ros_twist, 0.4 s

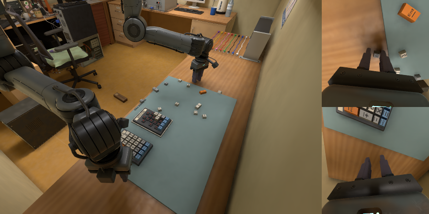R 348 -270 100, 0 0 -100, 87 49 0, 28. L 328 410 22, 0 0 -100, -42 -91 0, 28. Base. Camera 526 -348 537, -35 61 -71, 85 52 2

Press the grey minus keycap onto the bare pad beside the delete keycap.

right_twist: {linear: {x: 0.000, y: 0.000, z: 0.000}, angular: {x: 0.00, y: 0.00, z: 0.00}}
right_gripper: {position: 0.028}
left_twist: {linear: {x: -0.002, y: -0.006, z: 0.001}, angular: {x: 0.00, y: 0.00, z: 0.00}}
left_gripper: {position: 0.028}
cmd_vel: {linear: {x: 0.000, y: 0.000}, angular: {z: 0.000}}
